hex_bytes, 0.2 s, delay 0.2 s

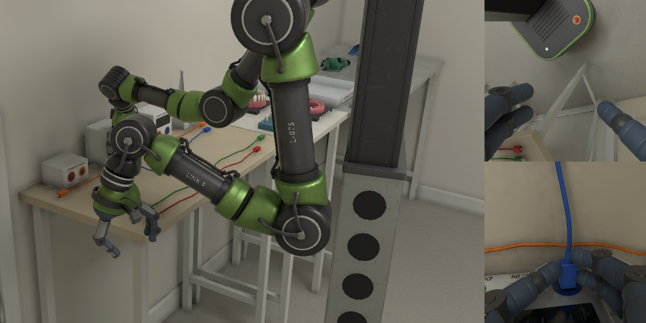R -326 729 1746, -11 99 -12, -37 -16 -92, 9, tips 0 -11 144, 12 13 146, -12 16 147. L -184 643 1096, 21 94 26, -82 32 -49, 59, tips 0 39 145, 12 -37 147, -12 -37 147. Base. Camera 769, 2 39 92, 100 -5 0

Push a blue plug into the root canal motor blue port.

852858737800800800C718008077F28007F67F480080080080080080080080080087A8008008008008008008008008007FC8017FF
